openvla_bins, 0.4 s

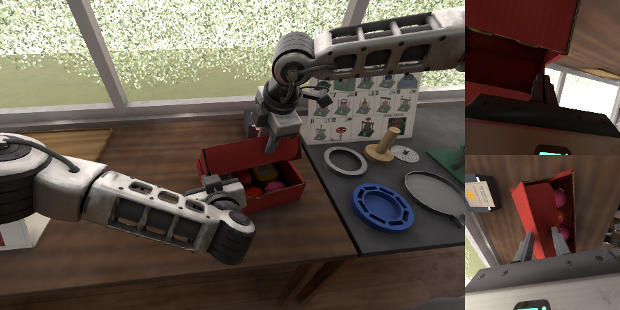R 81 -33 491, -6 54 84, 29 81 -50, 36. L -60 60 499, -28 -30 91, -95 23 -21, 2. Base. Head -16 44. Camera 511, 0 -72 -69

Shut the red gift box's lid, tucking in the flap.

127 127 129 136 126 129 83 128 128 128 128 128 128 0 128 128 128 128 128
